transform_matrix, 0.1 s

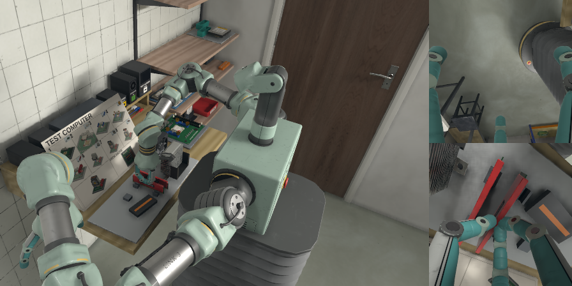R 426 -82 54, 0 0 -100, 0 100 0, 1, tips 0 -15 145, 5 2 146, -4 2 146. L 329 428 307, -1 0 -100, 30 -95 0, 142, tips 0 82 147, 71 -41 147, -71 -41 147. Base. Camera -89 765 1011, 24 -76 -60, -92 -38 12
right matrix: -1.000 0.003 -0.001 0.426 0.003 1.000 0.002 -0.082 0.001 0.002 -1.000 0.054; gripper: 0.001; thumb: 0.000 -0.015 0.145; index: 0.005 0.002 0.146; middle: -0.004 0.002 0.146
left matrix: 0.954 0.301 -0.005 0.329 0.301 -0.954 0.000 0.428 -0.005 -0.001 -1.000 0.307; gripper: 0.142; thumb: 0.000 0.082 0.147; index: 0.071 -0.041 0.147; middle: -0.071 -0.041 0.147
base: 0.000 0.000 0.000

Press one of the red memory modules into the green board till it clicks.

right matrix: -1.000 0.003 -0.001 0.426 0.003 1.000 0.002 -0.082 0.001 0.002 -1.000 0.055; gripper: 0.038; thumb: 0.000 0.012 0.127; index: -0.029 -0.017 0.111; middle: 0.031 -0.018 0.110
left matrix: 0.954 0.301 -0.005 0.329 0.301 -0.954 -0.001 0.429 -0.005 -0.001 -1.000 0.307
